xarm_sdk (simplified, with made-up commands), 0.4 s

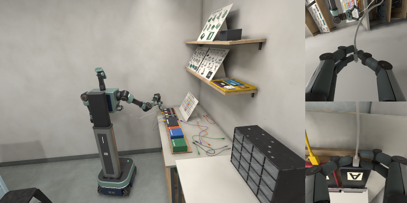R 524 -588 857, 5 -20 -98, 95 30 -1, 16, tips 0 -17 129, 12 16 130, -12 16 130. L 494 -14 923, 29 -96 2, 26 6 -96, 2, tips 0 10 146, 12 -10 147, -12 -9 147. Base. Camera -1553 -856 1800, 92 17 -35, 15 -99 -8
right.set_servo_cartesian([524.3, -587.8, 856.9, -179.5, 12.0, 107.8])
right.set_gripper_position(107)
right.move_thumb(0.0, -17.4, 129.3)
right.move_index(11.5, 15.5, 130.2)
right.move_middle(-11.5, 15.6, 130.0)
left.set_servo_cartesian([493.6, -13.9, 923.0, -89.1, 15.8, -162.9])
left.set_gripper_position(14)
left.move_thumb(0.0, 9.5, 145.7)
left.move_index(11.5, -9.8, 146.7)
left.move_middle(-11.5, -9.4, 147.2)
base.move(0.0, 0.0, 0.0)

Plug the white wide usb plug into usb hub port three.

right.set_servo_cartesian([522.1, -579.7, 895.8, -179.5, 12.0, 107.8])
right.set_gripper_position(149)
right.move_thumb(0.0, -20.3, 130.2)
right.move_index(11.5, 18.7, 131.1)
right.move_middle(-11.5, 18.7, 130.3)
left.set_servo_cartesian([490.5, -15.4, 903.5, -89.3, 13.7, -162.9])
left.set_gripper_position(0)
left.move_thumb(0.0, -10.6, 135.0)
left.move_index(11.5, 5.7, 139.9)
left.move_middle(-11.5, 6.9, 139.9)
